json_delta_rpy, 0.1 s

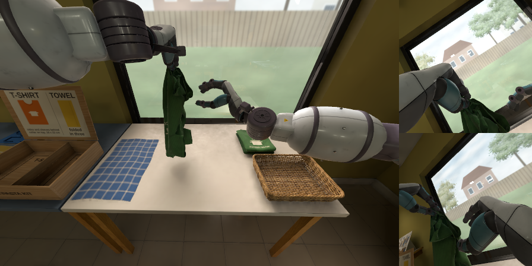R 765 -11 396, 37 91 -20, 81 -21 55, 50, tips 21 23 153, 30 93 155, 6 93 154. L 779 95 512, 70 -7 -71, -70 6 -71, 0, tips 16 -46 153, 29 -61 154, 5 -65 155. Base. Head 0 35. Camera 233 0 581, 82 0 -57, 0 -100 0

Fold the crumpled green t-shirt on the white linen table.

{"right": {"position": {"x": 4.1, "y": 8.7, "z": -0.7}, "rotation": {"roll": -0.8, "pitch": 0.9, "yaw": -0.4}}}
